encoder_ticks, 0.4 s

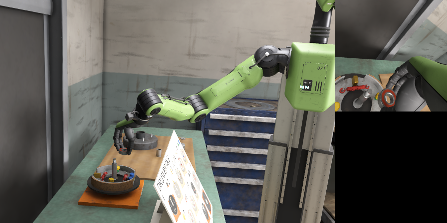R joints 26 45 77 -112 88, 443 -584 988, -4 -3 -100, -38 -92 4, 33, tips 15 23 124, 24 71 125, 6 70 125, -10 43 56. Torso joints 778. Base. Camera 1380 -46 1380, -90 -37 -22, -39 92 6
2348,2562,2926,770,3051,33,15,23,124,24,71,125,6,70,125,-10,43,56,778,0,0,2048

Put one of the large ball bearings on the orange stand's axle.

2346,2564,2925,769,3051,18,16,33,122,23,66,124,6,65,123,-10,42,56,778,19,0,2074
